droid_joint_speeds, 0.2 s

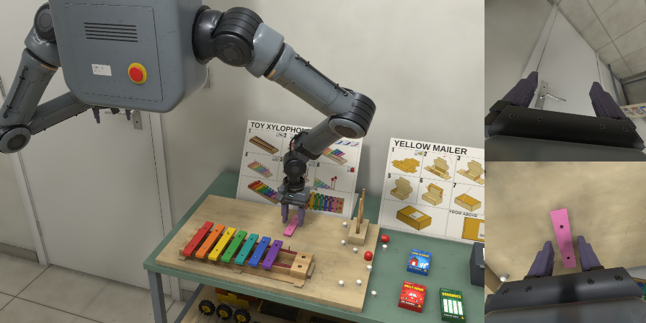R joints 27 53 -75 90 -47 -33 112, 309 -314 45, 0 0 -100, 5 100 0, 44. L joints -26 30 -6 138 32 -90 26, 347 365 313, 39 27 -88, -57 82 0, 94. Torso joints 655. Base. Camera -972 -651 944, 83 33 -46, 36 -93 -3

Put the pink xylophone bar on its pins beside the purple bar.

[-0.03, -0.10, -0.02, -0.18, 0.11, 0.03, -0.12, 0.54, 0.00, 0.00, 0.00, 0.00, 0.00, 0.00, 0.00, 0.00, 0.000, 0.000, 0.000, 0.00]
